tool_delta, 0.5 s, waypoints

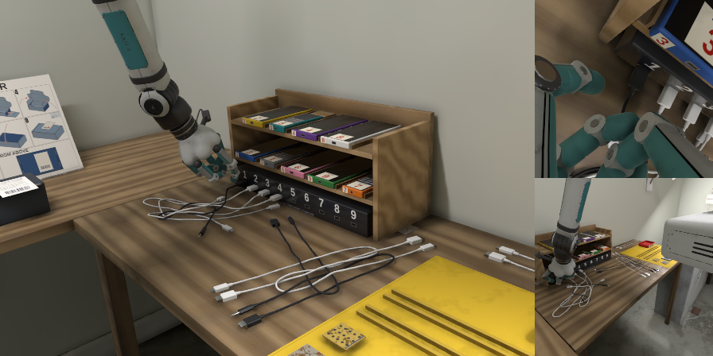R -131 415 1161, 44 85 27, 36 11 -92, 35, tips 0 -39 142, -21 7 90, 15 22 146, 12 2 116, 10 -9 114. Base. Camera 459, -2 34 94, 100 7 0

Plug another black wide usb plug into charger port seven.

R483515463495489495505t500496503i501499503m500500500r497485484l506514485
